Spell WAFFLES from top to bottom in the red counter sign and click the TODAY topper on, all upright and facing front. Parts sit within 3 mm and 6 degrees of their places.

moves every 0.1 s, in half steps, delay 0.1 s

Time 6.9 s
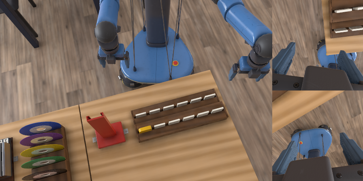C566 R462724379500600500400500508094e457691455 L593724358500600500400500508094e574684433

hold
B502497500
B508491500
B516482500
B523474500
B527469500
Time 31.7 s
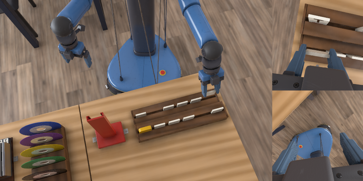C566 R418729387499600492404501528094e431695467 L564753354511591459403500475049e538695456

L423436470
L420440469
L419440471
L417440472
L417442472
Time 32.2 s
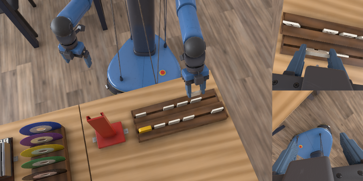C566 R418729387499600492404501528094e431695467 L543735346511591459403501475049e538695449

L419442471
L418442469
L416442470
L417442472
L419440471
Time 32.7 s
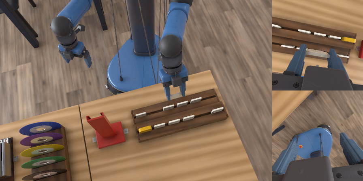C566 R418729387499600492404501528094e431695467 L520719338511591459403500475049e532692435

L419440471
L417440472
L417440472
L419442471
L416444470
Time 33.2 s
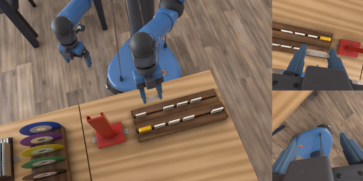C566 R418729387499600492404501528094e431695467 L497702330511591459403500475049e520685418

L415446470500502500500
L411452471
L406464470
L406474468
L408488469
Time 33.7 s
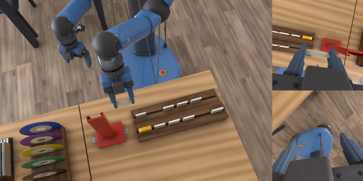C566 R418729387499600492404501528094e431695467 L473689321511591459403501476049e505671405

L415498470
L428504478
L446508482
L465508489
L480506494
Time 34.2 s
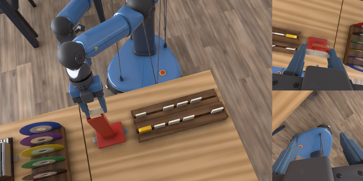C566 R418729387499600492404501528094e431695467 L451688313511591459403501476049e492656398

L491504498
hold
hold
L500504500
L502510500
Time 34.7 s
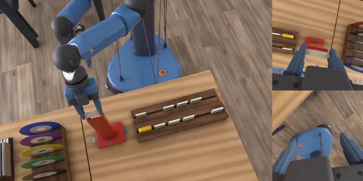C566 R418729387499600492404501528094e431695467 L449689312511591459403500476049e491654397

L502514500
L500518500
L500520502
L502520502
L502516500
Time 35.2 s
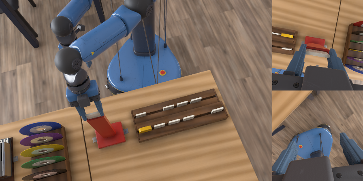C566 R418729387499600492404501528094e431695467 L449694313511591459403501476049e491655398

L500508498
hold
L500500500
hold
hold
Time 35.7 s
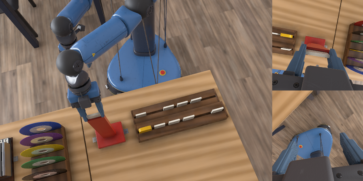C566 R418729387499600492404501528094e431695467 L449696312511591459403500476049e491656398

L500498500500500502510
L500498500500500502506
hold
hold
L500498502
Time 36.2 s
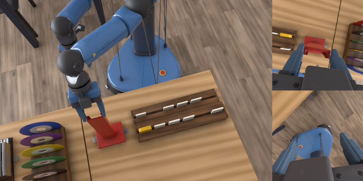C566 R418729387499600492404501528094e431695467 L449696312510591459403500476055e492656398

L500492512
L507484527
L536484538
L570490543
L593506539
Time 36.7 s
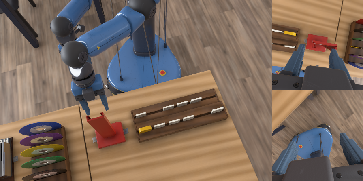C566 R418729387499600492404501528094e431695467 L454693319510591459403500476055e494662402

L600526529
L596550520500498498500
L584568512
L570582504
L563590500
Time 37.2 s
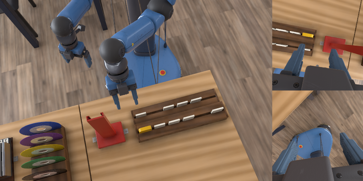C566 R419729387499600492404501528094e431695467 L479705325510591459403500475055e510679412

L558592497
L556592497
L556594497
L554594495
L550590494
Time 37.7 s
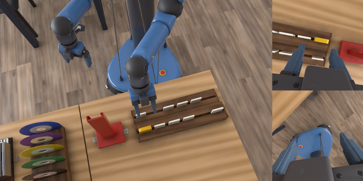C566 R418729387499600492404501528094e431695467 L495731324511591459403500475055e521686420

L548584495
L538570495
L526556495
L515536495
L507520496
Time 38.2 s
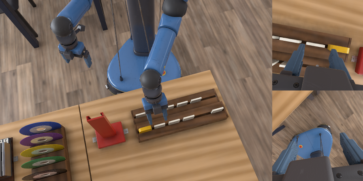C566 R418729387499600492404501528094e431695467 L505751323511591459403500475055e525687422

L504508497
hold
hold
hold
hold
L501506496500502500500
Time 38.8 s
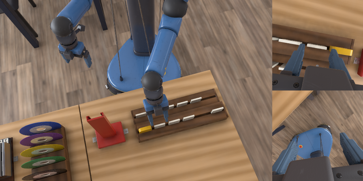C566 R418729387499600492404501528094e431695467 L506753322511591459403500475055e525687421

L502514491
L504524491
L504532491
L504530491
L503522493
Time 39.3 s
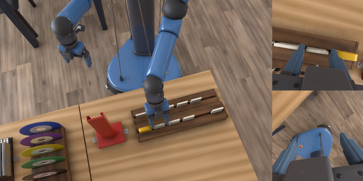C566 R418729387499600492404501528094e431695467 L507759320510591459403500476055e525686418

L500514498
L500508500
L500504500
hold
hold
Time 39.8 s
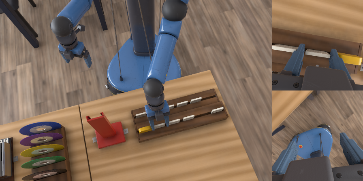C566 R418729387499600492404501528094e431695467 L507762319510591459403500476055e525684416

L500498500500500500485
hold
hold
L500500500
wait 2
L500498500
L500488500
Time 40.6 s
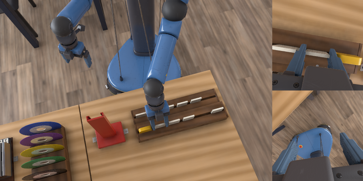C566 R418729387499600492404501528094e431695467 L507762319510591459403500476049e525684416

L500472500
L496446501
L492424502
L480408500
L465400499
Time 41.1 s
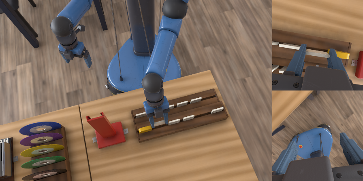C566 R418729387499600492404501528094e431695467 L506748319510591459403500476049e525686419

L456400496
L450402496
L448404496
L446404496
L446404496
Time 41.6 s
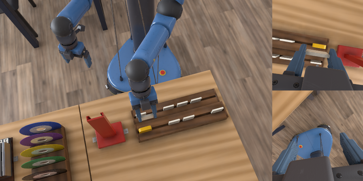C566 R418729387499600492404501528094e431695467 L493721318510591459403500476049e520683415

L448406496
L444406497
L440412496
L427422492
L416436490
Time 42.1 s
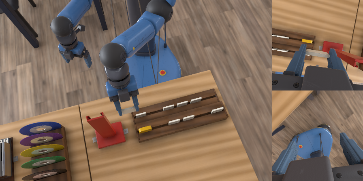C566 R418729387499600492404501528094e431695467 L477695317510591459403500476049e509674406

L410458487
L409480485
L422496485
L438504488
L458508494
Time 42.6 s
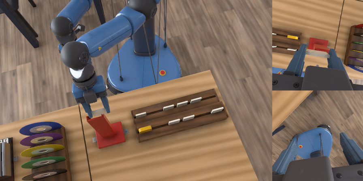C566 R418729387499600492404501528094e431695467 L453688313511591459403501476049e494658398

L477506496
hold
L498500500
hold
hold
L500504500
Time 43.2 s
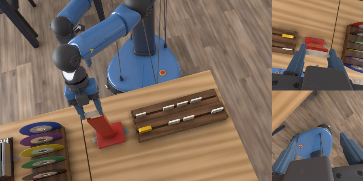C566 R418729387499600492404501528094e431695467 L449689312510591459403500476049e491654397

L500510502500498500500
L500516502
L500520502
L502520500
L502520500
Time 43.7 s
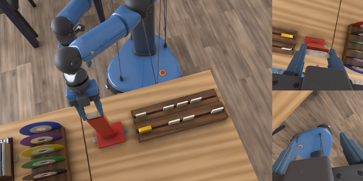C566 R418729387499600492404501528094e431695467 L449693312511591459403500475049e491655398

L500514500
L500510500
hold
hold
hold
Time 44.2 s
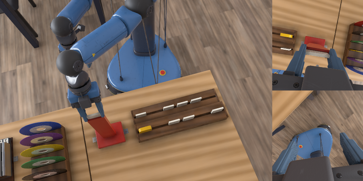C566 R418729387499600492404501528094e431695467 L449696312511591459403500475049e491656398

hold
hold
L500496500
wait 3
L502500500500500500510
L502500500500500500509
hold
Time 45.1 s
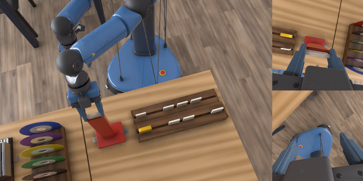C566 R418729387499600492404501528094e431695467 L449695312511591459403500475049e491656398

L500500500
L499496506
L500488518
L516484529
L547484540
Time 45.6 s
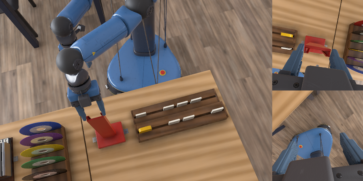C566 R418729387499600492404501528094e431695467 L449694314511591459403500475058e492657399

L574494542
L589506539
L594520534
L592534531
L585548530
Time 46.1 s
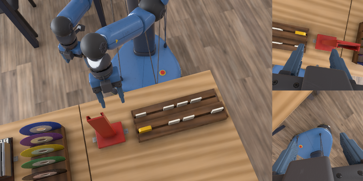C566 R418729387499600492404501528094e431695467 L468694325510591459403500475058e504673409

L580558531
L575564530
L573566528
L571568529
L569570529
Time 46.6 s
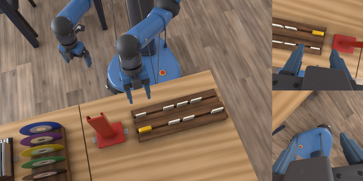C566 R418729387499600492404501528094e431695467 L490710333510591459403500475058e519686423

L569570527
L569570527
L569570527
L569570527
L569570527
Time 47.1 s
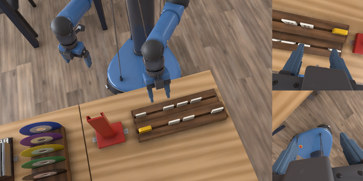C566 R418729387499600492404501528094e431695467 L509730341510591459403500475058e531693438

L569570529
L564568526
L560566523
L550558517
L539550511
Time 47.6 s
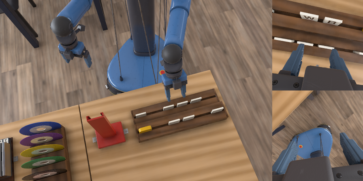C566 R418729387499600492404501528094e431695467 L527749348510591459403500475058e537695451

L525538505
L513524502
L506512499
hold
hold
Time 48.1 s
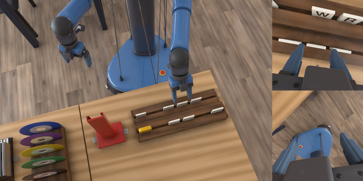C566 R418729387499600492404501528094e431695467 L534759350510591459403500475058e537695453

hold
L502506498500502500500
L503516493
L504526491
L506530489
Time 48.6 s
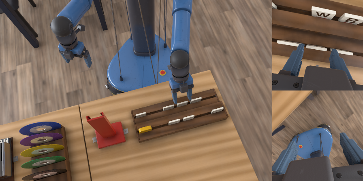C566 R418729387499600492404501528094e431695467 L534761349510591459403500476058e537695452

L505530493
L501524496
L501516496
L500508498
L500504500
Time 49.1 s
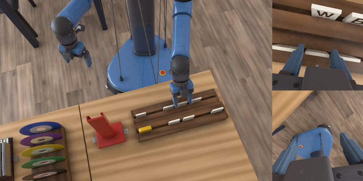C566 R418729387499600492404501528094e431695467 L535768347510591459403500476058e537695448

hold
hold
L500498500500500500482
hold
hold
hold
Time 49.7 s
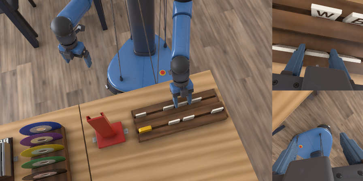C566 R418729387499600492404501528094e431695467 L535768347510591459403500476050e537695448

hold
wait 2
L500490500
L500474500
L496452501
L489432498
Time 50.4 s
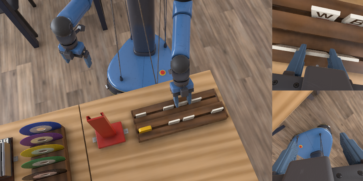C566 R418729387499600492404501528094e431695467 L535766347510591459403500476049e537695449

L475418489
L460412482
L446416476
L438422474
L433426472
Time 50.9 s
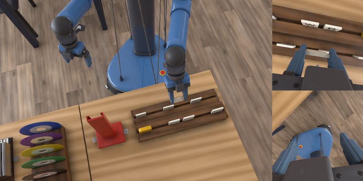C566 R418729387499600492404501528094e431695467 L527744343510591459403500476049e536695446

L433426472
L433426472
L433428472
L433426472
L433426472
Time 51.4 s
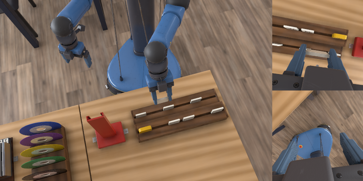C566 R418729387499600492404501528094e431695467 L508723335510591459403500476049e529691432

L431428473
L433428472
L433426472
L431428471
L427432472
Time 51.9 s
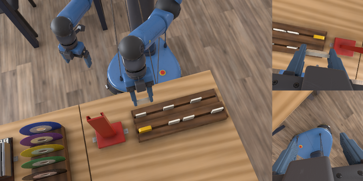C566 R418729387499600492404501528094e431695467 L489703328510591459403500476049e517683416

L425440470
L416452468
L410464467
L412480468
L419494473
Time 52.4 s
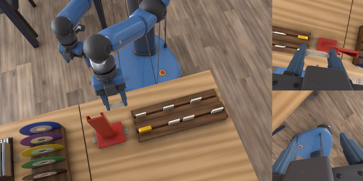C566 R418729387499600492404501528094e431695467 L467688319511591459403501476049e501668403

L431504479
L448508484
L467508488
L480506494
L491502498
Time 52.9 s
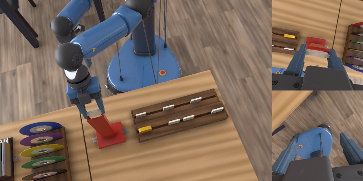C566 R418729387499600492404501528094e431695467 L450688313511591459403501476049e491655398

L498500500
hold
hold
L500504500
L500512500500498500500
L500518500
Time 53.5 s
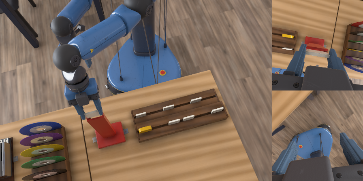C566 R418729387499600492404501528094e431695467 L449689312510591459403500476049e491654397

L500520502
L500520502
L502520500
L502514500
L500508500
